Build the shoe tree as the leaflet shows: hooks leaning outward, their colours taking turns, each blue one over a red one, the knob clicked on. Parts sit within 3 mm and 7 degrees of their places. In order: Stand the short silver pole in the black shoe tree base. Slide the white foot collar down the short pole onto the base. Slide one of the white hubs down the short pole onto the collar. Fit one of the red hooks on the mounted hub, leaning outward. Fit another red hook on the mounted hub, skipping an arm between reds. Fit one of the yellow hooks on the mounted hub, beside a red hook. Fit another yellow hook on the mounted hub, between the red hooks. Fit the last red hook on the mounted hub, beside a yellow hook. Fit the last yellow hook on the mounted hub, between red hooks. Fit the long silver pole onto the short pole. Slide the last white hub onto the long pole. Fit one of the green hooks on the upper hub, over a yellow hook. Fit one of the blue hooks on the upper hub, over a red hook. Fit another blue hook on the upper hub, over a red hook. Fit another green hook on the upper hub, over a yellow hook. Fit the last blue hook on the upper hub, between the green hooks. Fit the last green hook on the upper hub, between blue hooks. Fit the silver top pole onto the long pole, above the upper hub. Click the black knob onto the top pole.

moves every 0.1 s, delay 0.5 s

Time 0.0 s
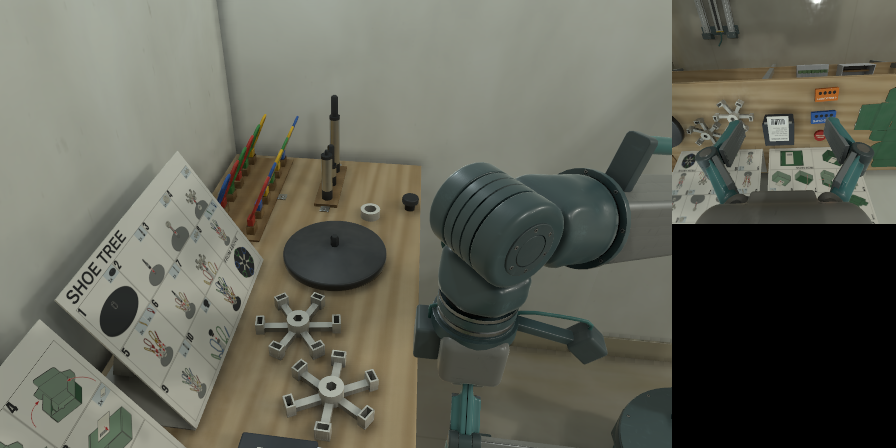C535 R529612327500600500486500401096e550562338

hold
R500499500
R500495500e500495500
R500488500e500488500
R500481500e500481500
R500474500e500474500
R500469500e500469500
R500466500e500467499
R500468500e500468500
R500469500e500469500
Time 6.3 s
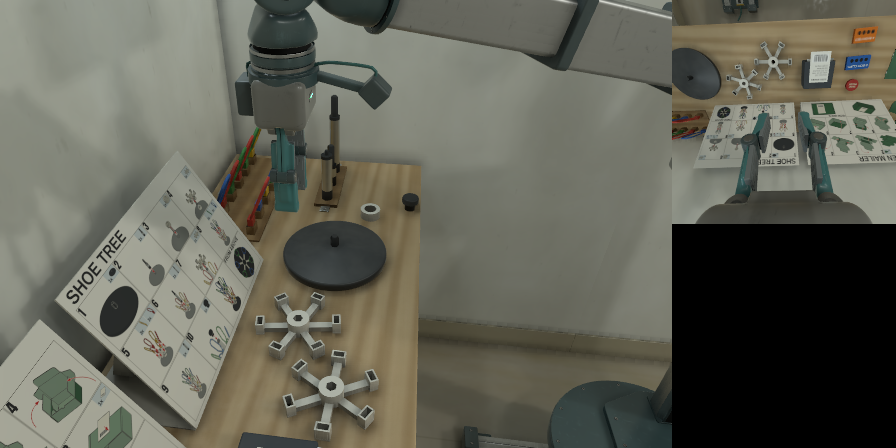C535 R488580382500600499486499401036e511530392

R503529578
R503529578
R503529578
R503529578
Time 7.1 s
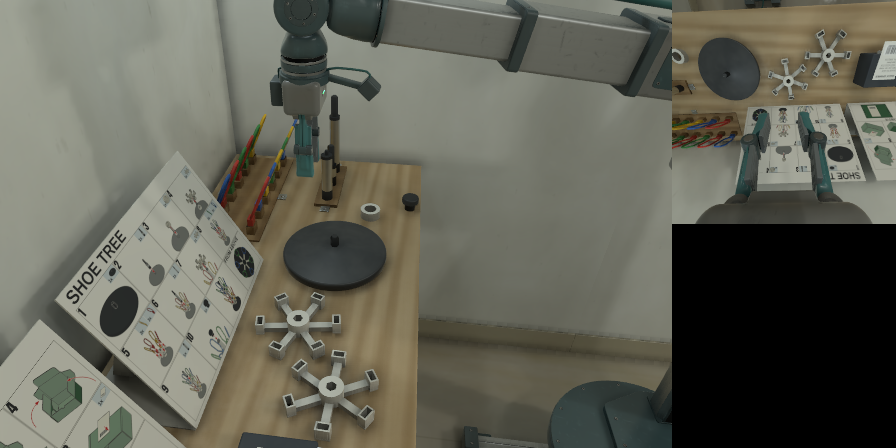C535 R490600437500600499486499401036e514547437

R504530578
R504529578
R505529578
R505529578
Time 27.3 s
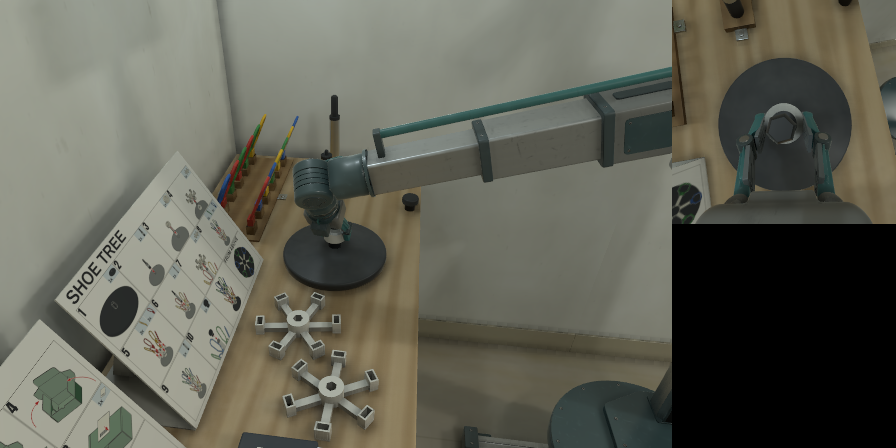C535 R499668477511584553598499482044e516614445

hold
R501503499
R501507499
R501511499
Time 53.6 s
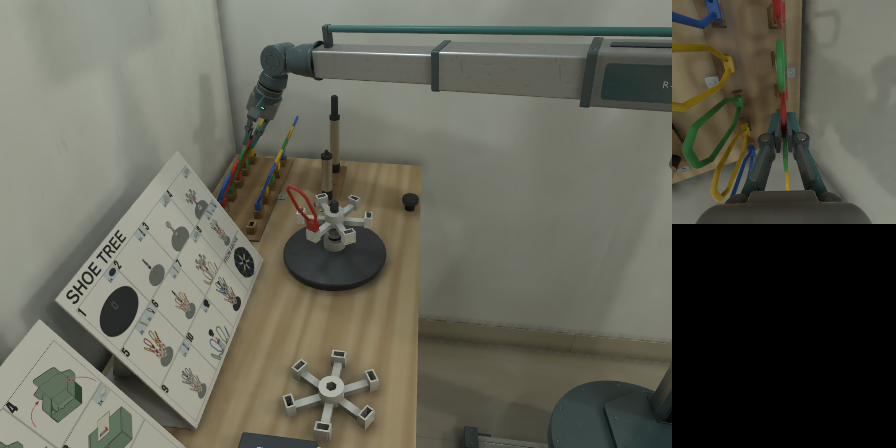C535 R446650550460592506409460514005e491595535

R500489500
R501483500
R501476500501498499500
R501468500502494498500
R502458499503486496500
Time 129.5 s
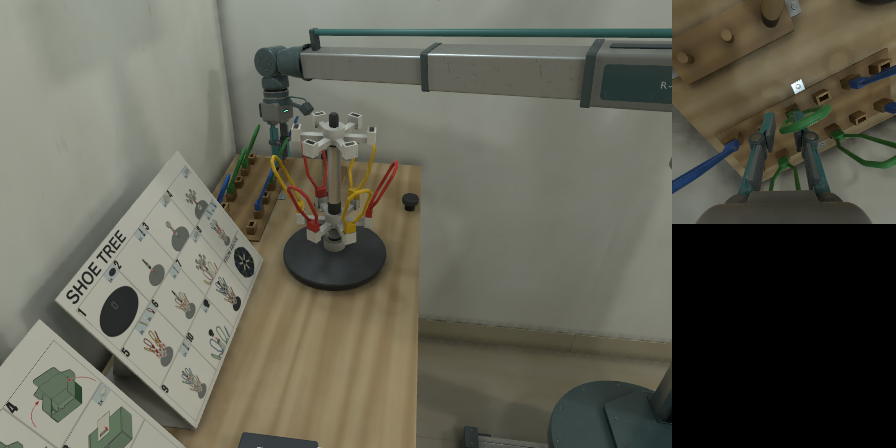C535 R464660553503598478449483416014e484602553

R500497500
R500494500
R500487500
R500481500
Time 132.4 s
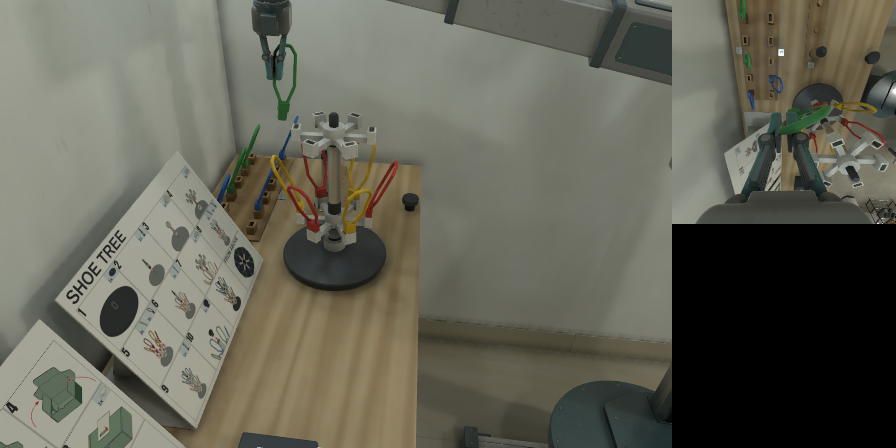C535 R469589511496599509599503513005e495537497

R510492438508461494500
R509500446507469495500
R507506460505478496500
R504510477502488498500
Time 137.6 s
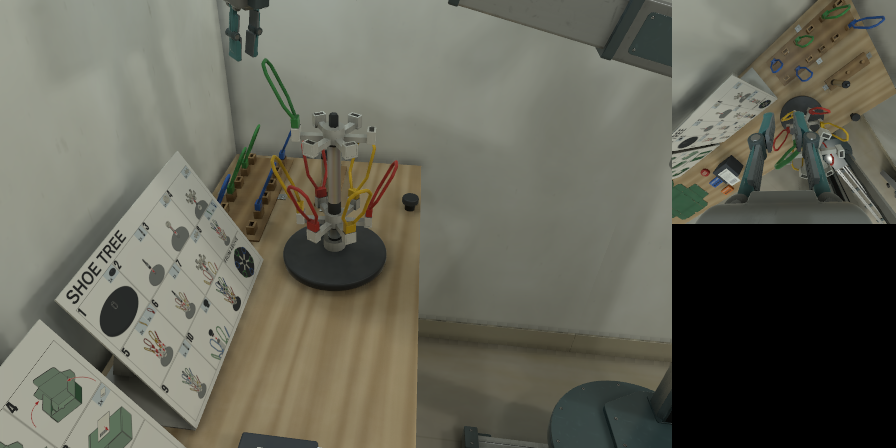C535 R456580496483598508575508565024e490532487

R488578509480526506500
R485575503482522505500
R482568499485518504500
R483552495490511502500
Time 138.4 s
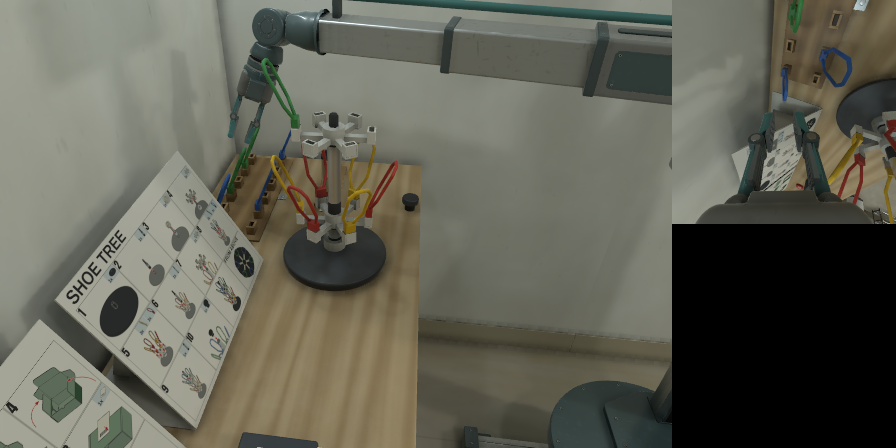C535 R448629506460590483592540497024e493580507

hold
hold
R499503499
R498507499
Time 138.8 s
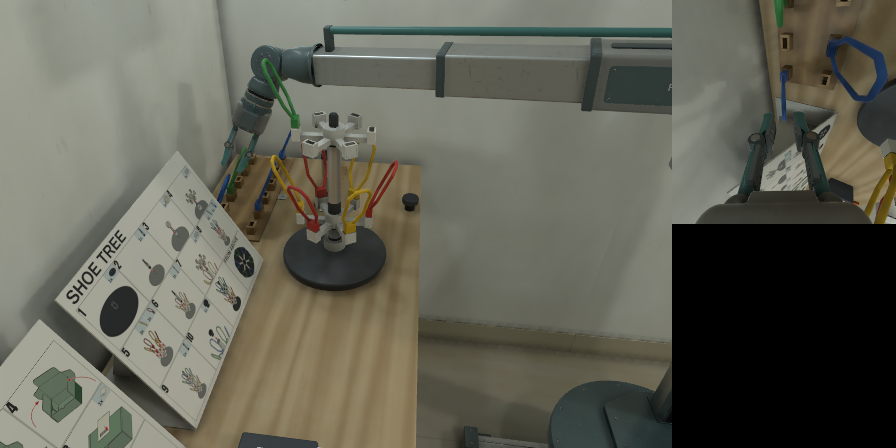C535 R443641505458588480591540487024e491589507

R495511498
R493514497
R492516496
R492516496
R494513497
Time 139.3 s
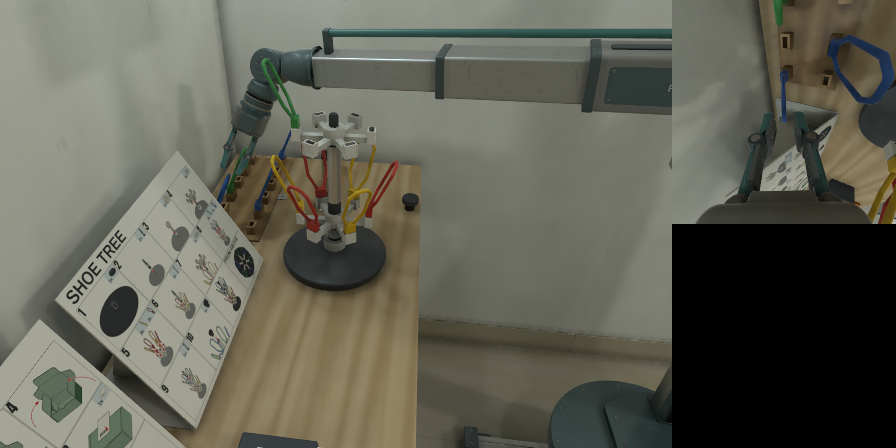C535 R443643504458588480591540487024e490589507

R495509499
R498505499
hold
R500501500
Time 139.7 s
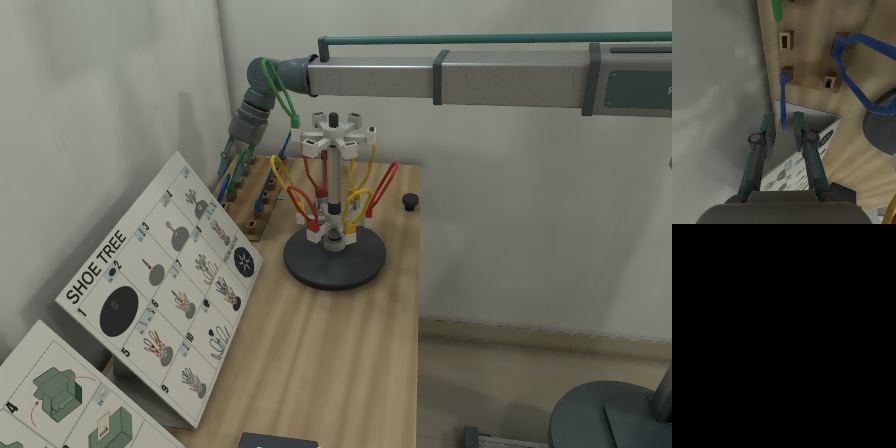C535 R440648503458588480591540487024e488594506

R500500500500501500476
hold
hold
hold
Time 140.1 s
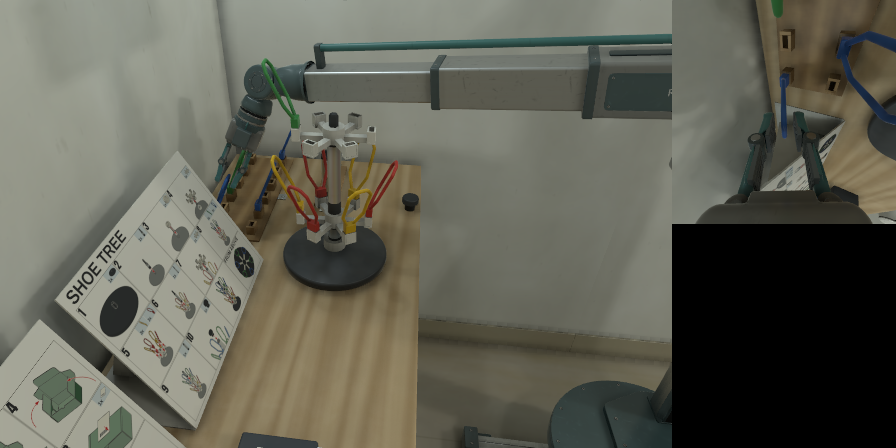C535 R440649503458588480591540487024e487596506

hold
hold
hold
hold
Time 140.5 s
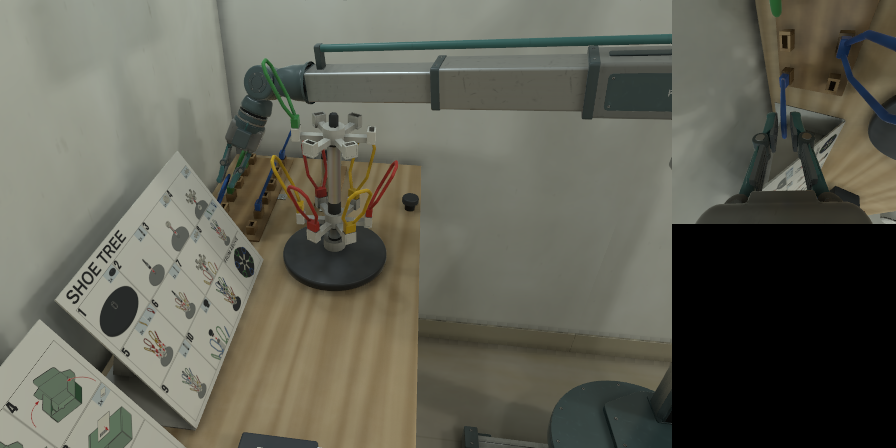C535 R440649503458588480590540486006e487596505

R500498500
R500495500
R500488500
R500481500
R500473500500502499500
R500464499500506498500
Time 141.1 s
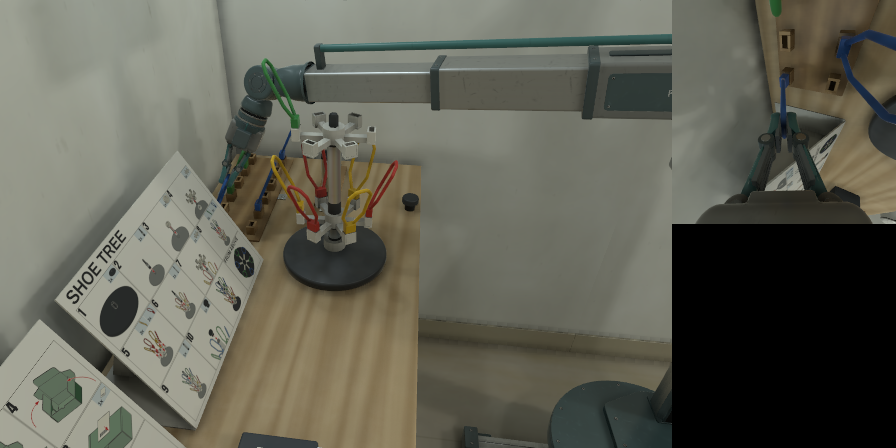C535 R440649503458588480590540486005e487596505

R501450497499512495500
R502438493498519492500
R503430487498526490500
R504428482498530489500
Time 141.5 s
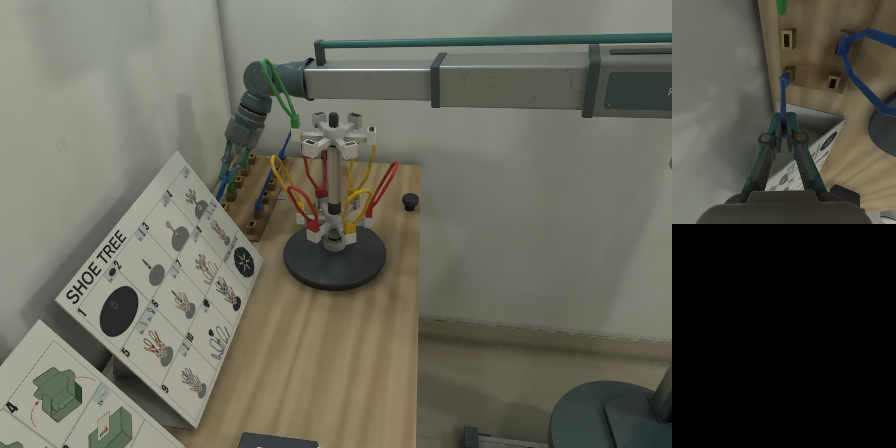C535 R440646503458588480590540486005e487591505

R505431476499534489500
R506433473500536489500
R507438469500537490500
R508442467501538492500
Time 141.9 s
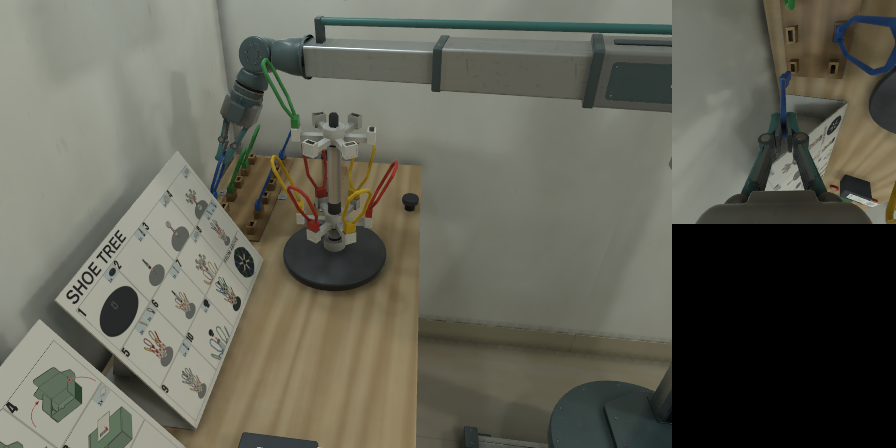C535 R440629502460591485590535473005e486574501

R509445464502539493500
R511447462503540494500
R514448460504541496500
R517449459505541497500
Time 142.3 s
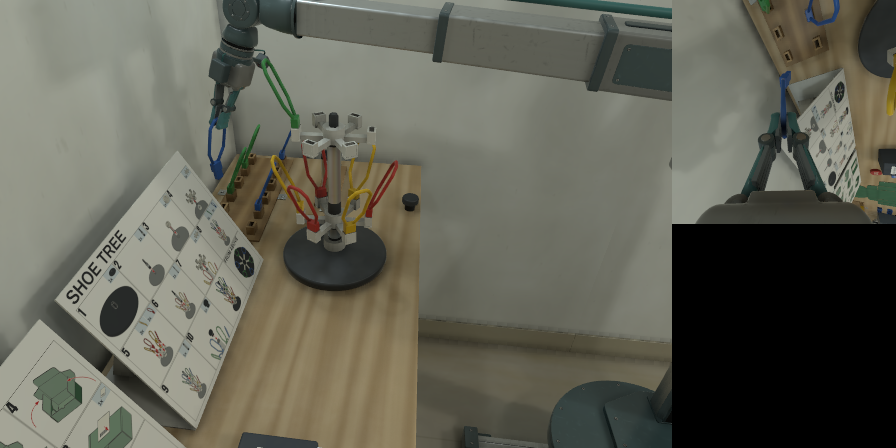C535 R442606494469595498576524440005e483552487

R522450457506541499500
R527452457507541500500
R536456459508540501500
R544462462508538502500
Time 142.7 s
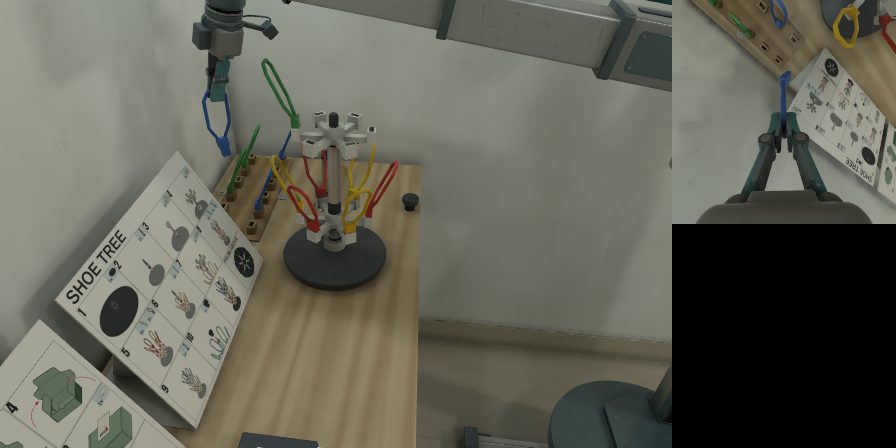C535 R445586481480597513540521411005e481535469

R551470468508534503500
R554478474508530504500
R554489480507525504500
R549501485506521503500
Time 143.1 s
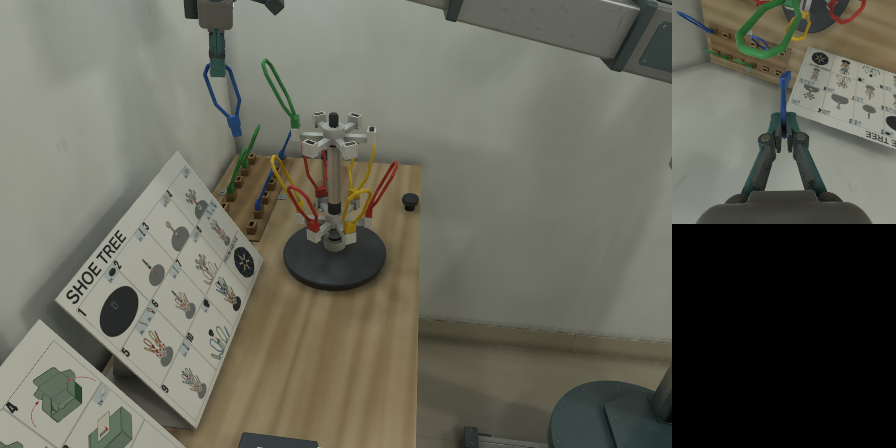C535 R452572468488596526502527404005e484522449

R539515490505517502500
R527525494505513502500
R515527496503509501500
R507523499
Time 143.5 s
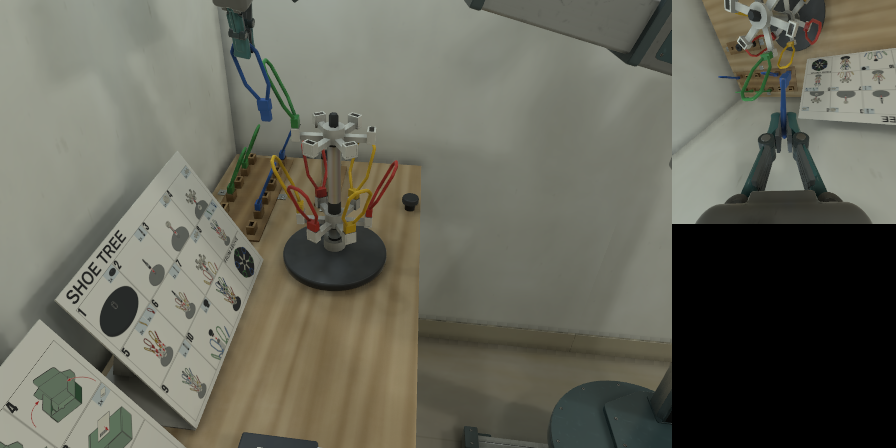C535 R468562458497593538465534413005e496516435

R502513500
R501507500
hold
hold
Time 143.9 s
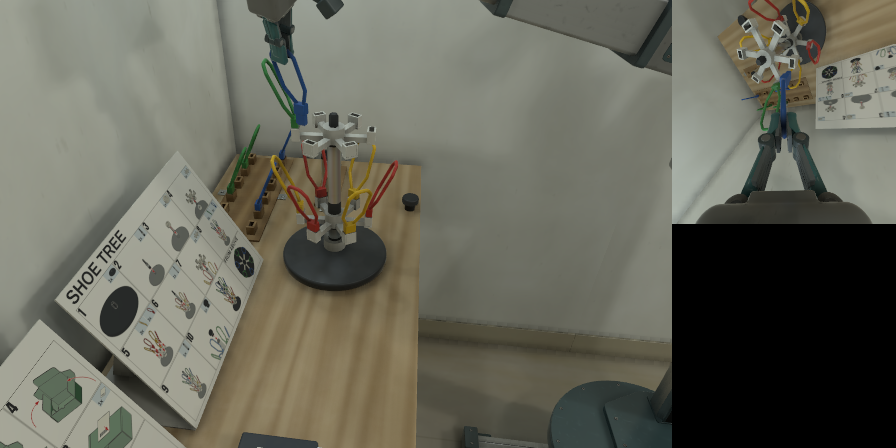C535 R481568454502590544448538424005e504523430

hold
R501501500501500501500
R503502500501500502500
R503505500501500503500
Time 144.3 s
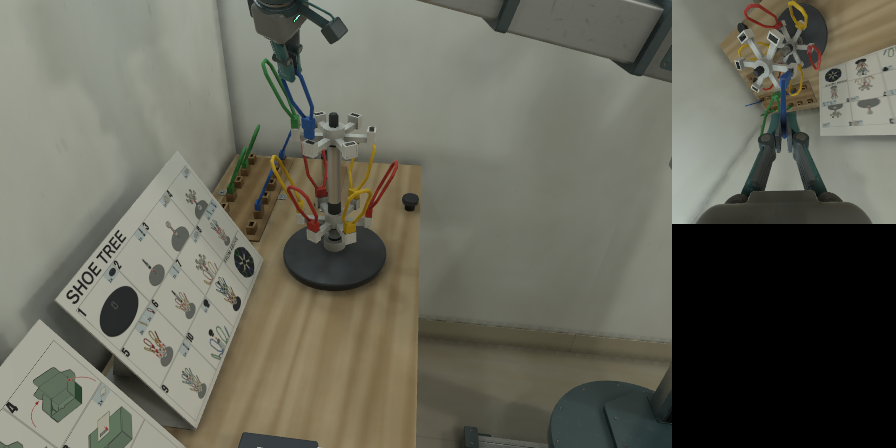C535 R482571454503590544446538425005e505526430

R502507500501500502500
R501509500
R500509500
R500510500
R500510500
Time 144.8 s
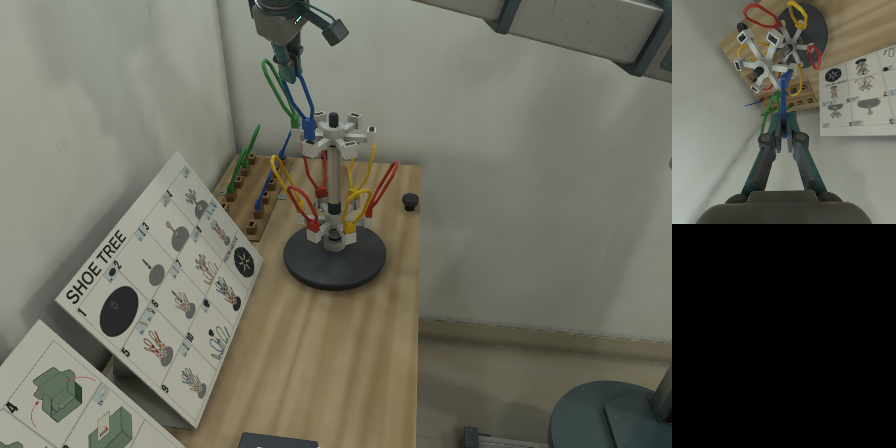C535 R483572454502590544446538425005e506527430

R500509500
R500507500
hold
R500502500
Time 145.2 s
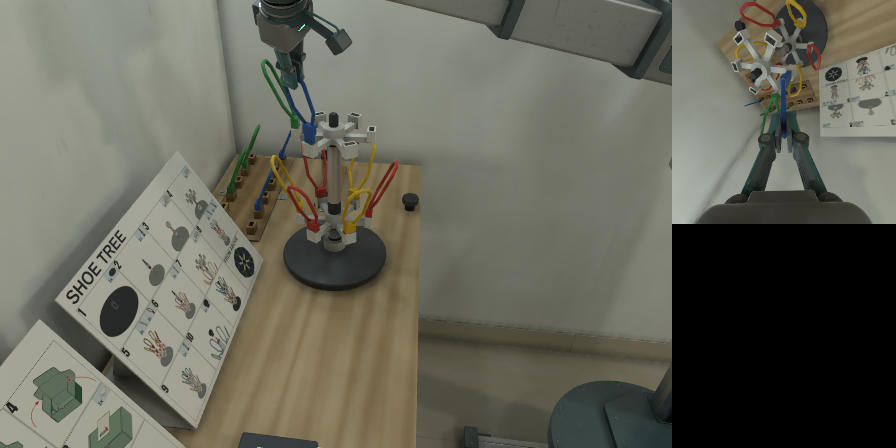C535 R483574454501589545445538426005e507530429

hold
hold
R500500500500500500518
hold
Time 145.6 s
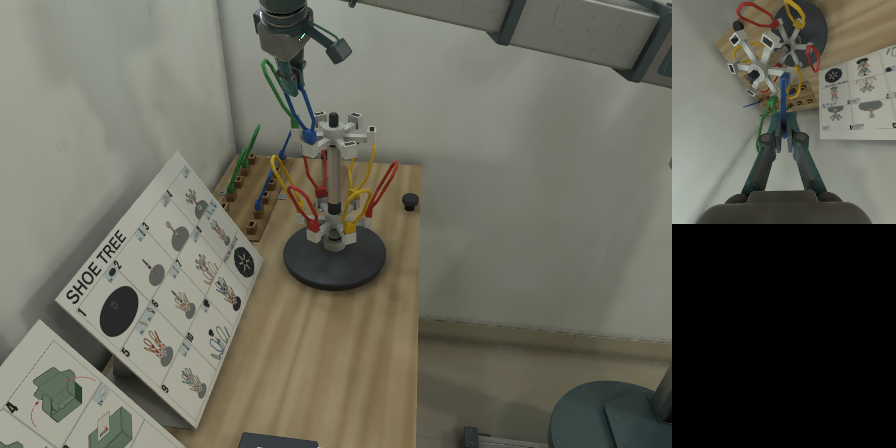C535 R483577454501589545445538426005e507532429

hold
hold
hold
hold
R500499499
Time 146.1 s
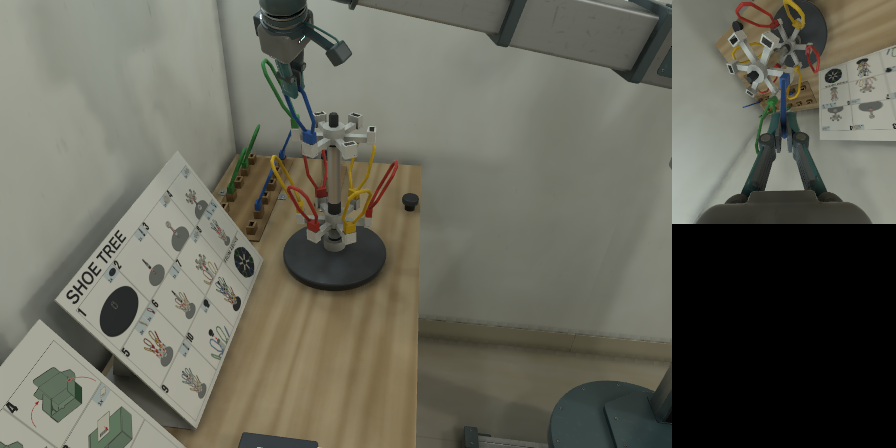C535 R483577454501589545445538425006e507532429

R500497498
R500493496
R500488494
R500483492
R499480490
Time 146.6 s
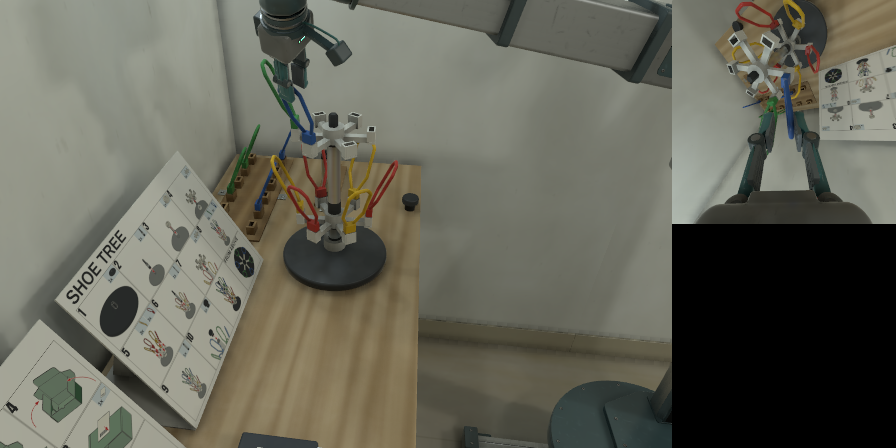C535 R483577454501589545445538425024e507532429

R501479494499501500500
R503481502499502501500
R508485518497504504500
R512490537495506507500
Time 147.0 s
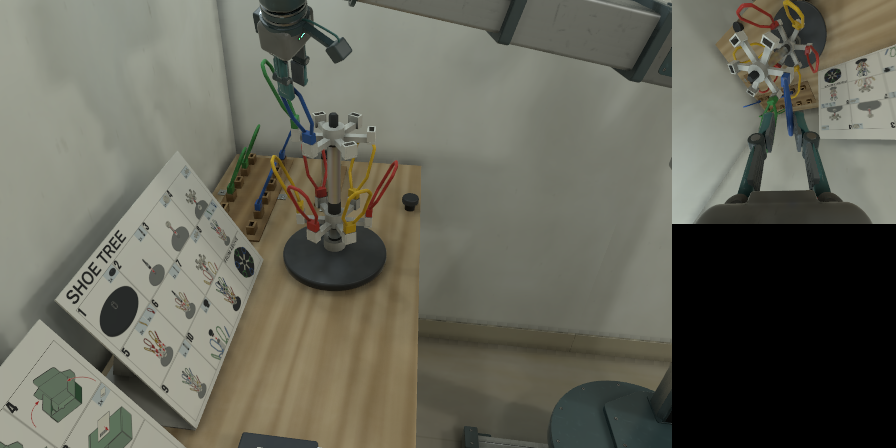C535 R483575453501589545445538426024e507529428

R514498552492509510500
R512509561490512511500
R508523564488515513500
R503534564486518515500
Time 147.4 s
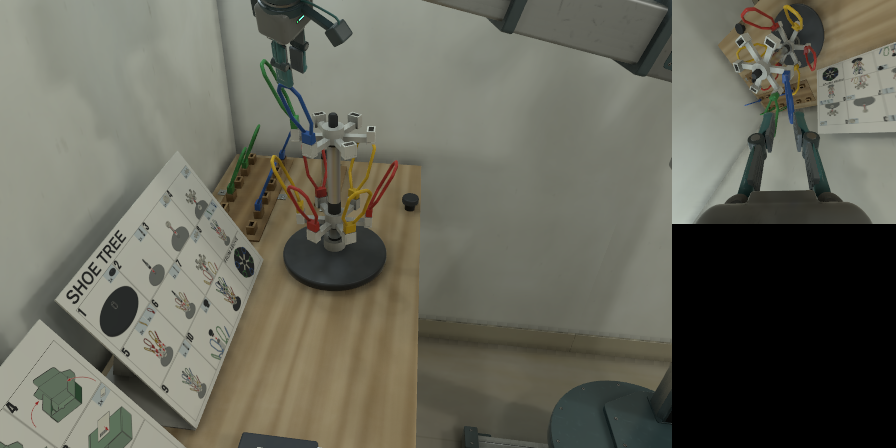C535 R483568451501590544444537426024e508523428

R499543563484520516500
R496548560482521516500
R492553556481522516500
R490555553480522515500
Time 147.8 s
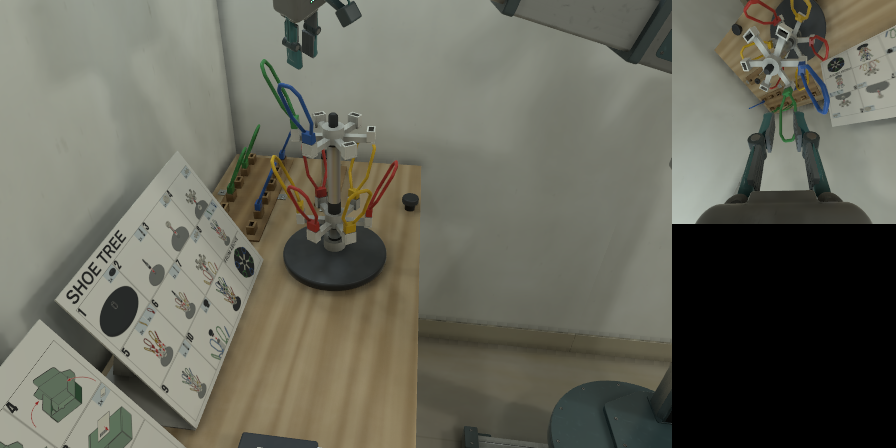C535 R488569470494594535431522431024e515523448

R488557550479522514500
R486558548478522513500
R484560545478522512500
R481562542478521510500
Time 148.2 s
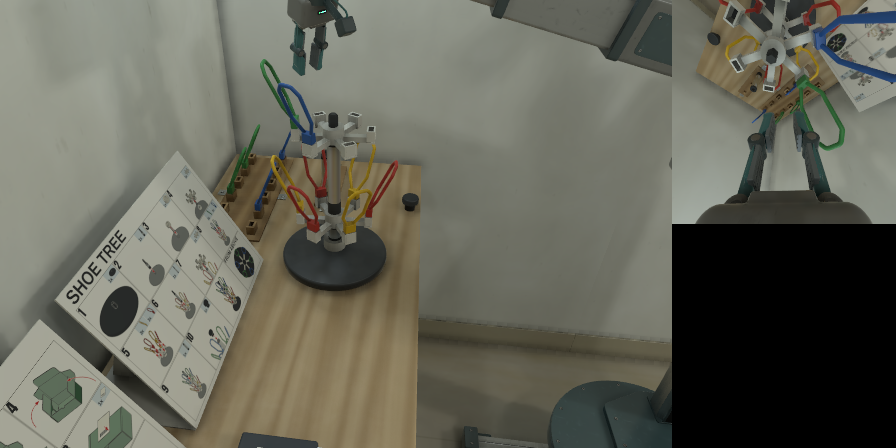C535 R487585490483597519415496447024e520535474

R479564536479519509500
R477565530480517507500
R476565521482515506500
R475563512485513504500
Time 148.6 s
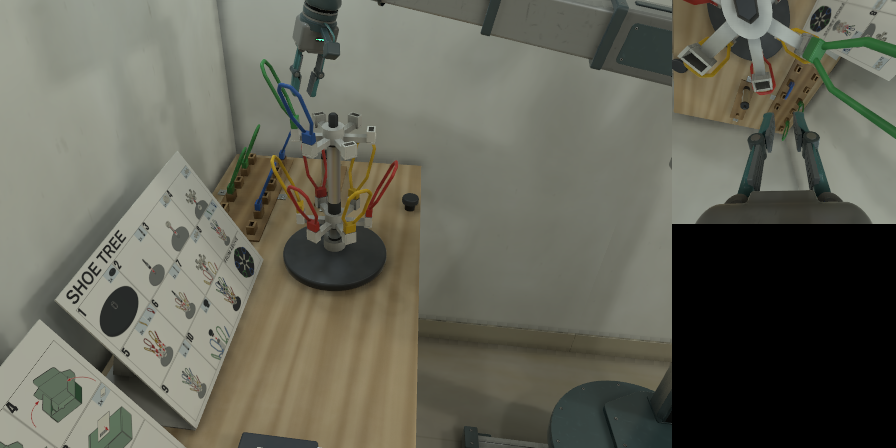C535 R483601504473596503408475470024e522552497

R477555504489509503500
R482541499493506502500
R489525497
R495512498
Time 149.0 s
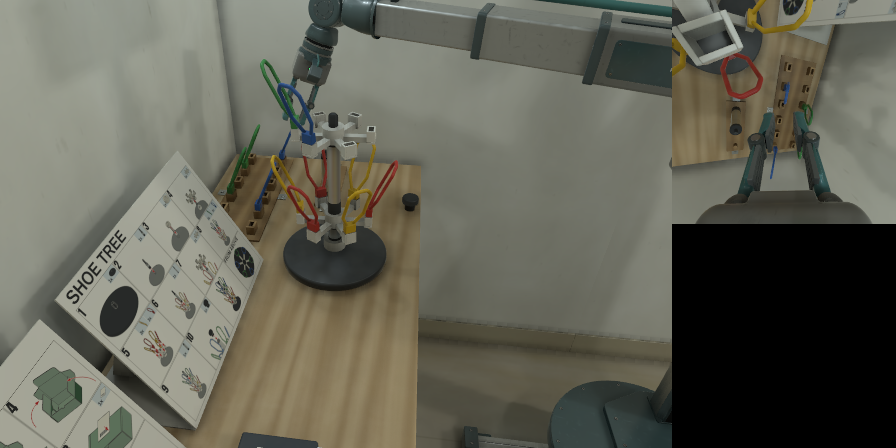C535 R476622516463592487407462498024e519573514

hold
hold
hold
hold
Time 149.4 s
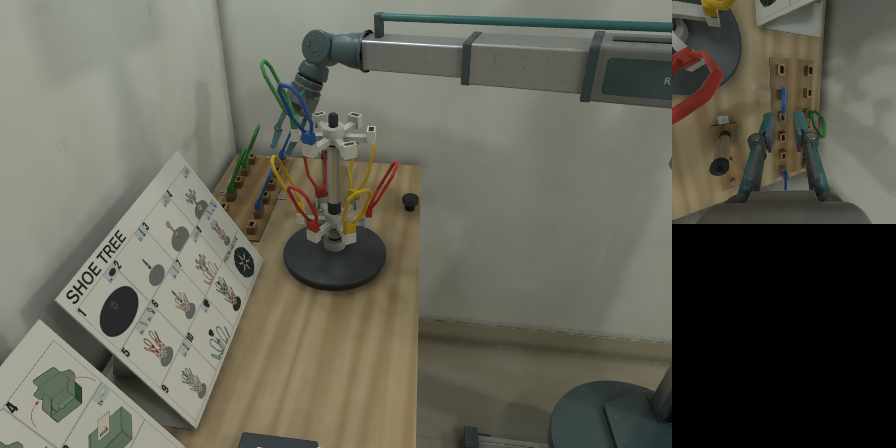C535 R468640518458588480409460513024e515587518

R498503499
R497506498
R495511497
R493514497
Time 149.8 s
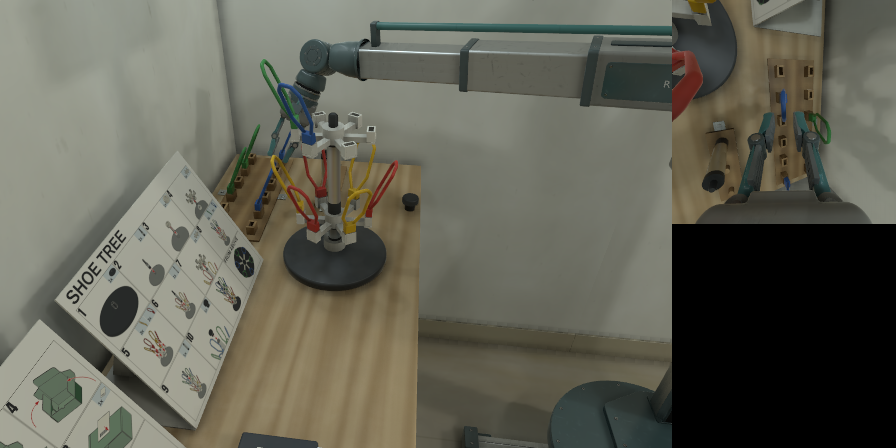C535 R468641518458588480410459513024e514589518

R492516496
R492516496
R494513497
R496509498
R498505499
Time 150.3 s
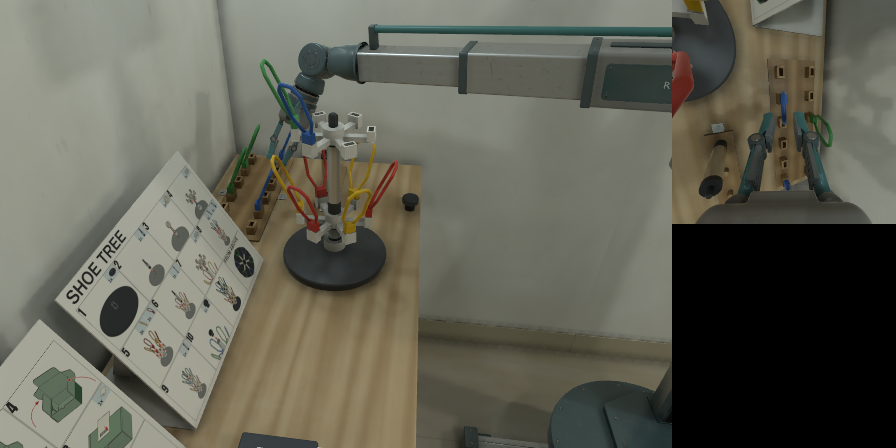C535 R467644517458588480409460513024e513591517

hold
hold
R500500500500500500476
hold
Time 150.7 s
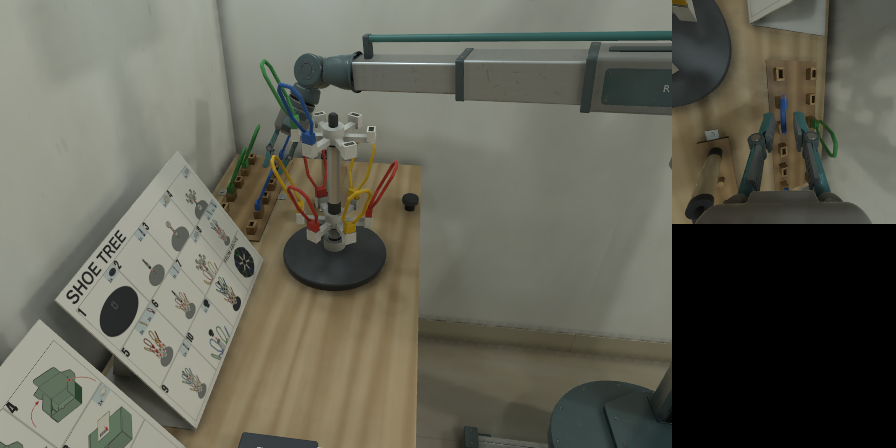C535 R464649516458588480410460513024e511595516

hold
hold
hold
hold
hold
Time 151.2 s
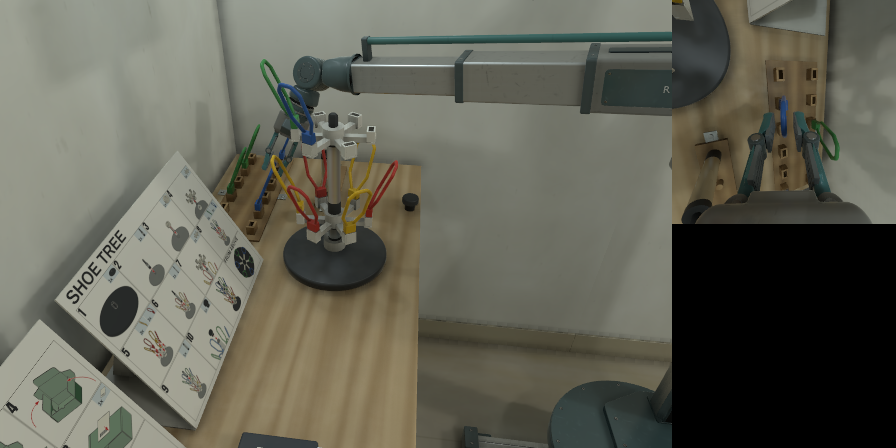C535 R464649516458588480410460513024e511596516

hold
hold
hold
R500497500
